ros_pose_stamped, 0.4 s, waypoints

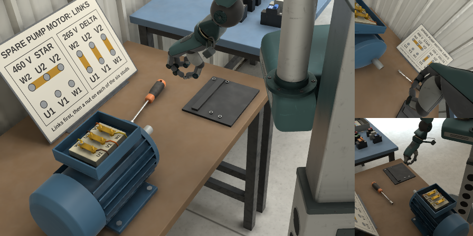R 252 373 198, 3 -1 -100, 45 89 0, 0, tips 18 34 106, 19 55 108, 6 44 65. Base. Camera -720 336 868, 77 5 -64, 1 -100 -6
pose: {position: {x: 0.2517, y: 0.3732, z: 0.1979}, orientation: {x: 0.233, y: 0.972, z: -0.003, w: 0.014}}
gripper: {position: 0.0000}
thumb: {thumb_x: 0.0176, thumb_y: 0.0345, thumb_z: 0.1063}
index: {index_x: 0.0193, index_y: 0.0547, index_z: 0.1083}
middle: {middle_x: 0.0060, middle_y: 0.0440, middle_z: 0.0653}
base: {forward: 0.0000, left: 0.0000, turn_left: 0.000}

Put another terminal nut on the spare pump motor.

pose: {position: {x: 0.1515, y: 0.4701, z: 0.2472}, orientation: {x: 0.062, y: 0.998, z: -0.004, w: 0.034}}
gripper: {position: 0.0003}
thumb: {thumb_x: 0.0186, thumb_y: 0.0381, thumb_z: 0.1047}
index: {index_x: 0.0198, index_y: 0.0509, index_z: 0.1063}
middle: {middle_x: 0.0060, middle_y: 0.0440, middle_z: 0.0652}
